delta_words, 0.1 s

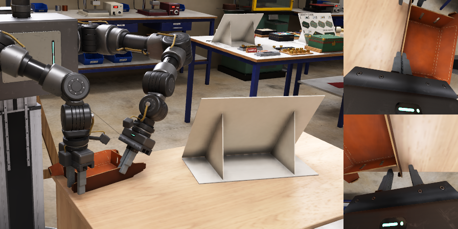R -234 633 1176, -1 100 0, 69 1 -73, 42. L -114 623 1282, -41 85 -34, -65 -1 76, 2. Base. Camera 1514, 2 32 95, 100 -6 0

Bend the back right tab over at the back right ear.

R right 3 up 27 away 2 tipaway 1 tipright 1 L right 1 down 2 away 1 tipaway 0 close 2 B500500500
